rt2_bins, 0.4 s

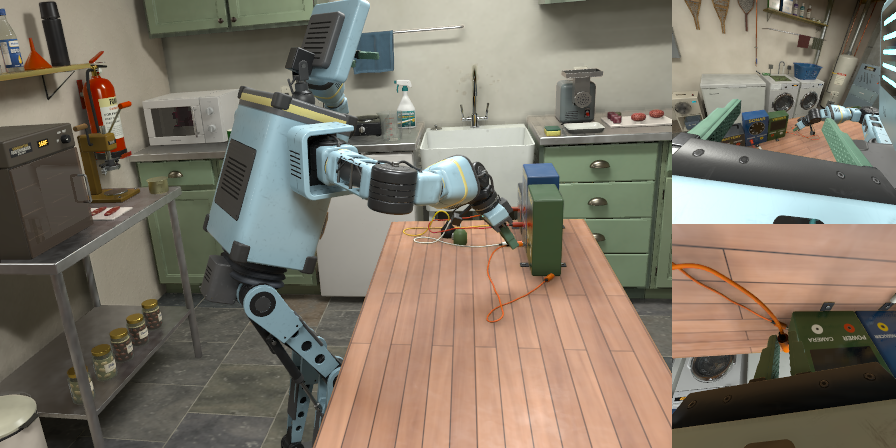R 425 -510 113, 49 -17 -86, 33 94 1, 14. L 329 46 566, 41 -91 -7, -91 -41 -9, 110. Base. Camera -562 -1629 682, 39 87 -32, 90 -43 -8

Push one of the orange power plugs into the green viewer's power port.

0 149 196 127 126 127 97 255 128 128 128 128 128 128 0 128 128 128
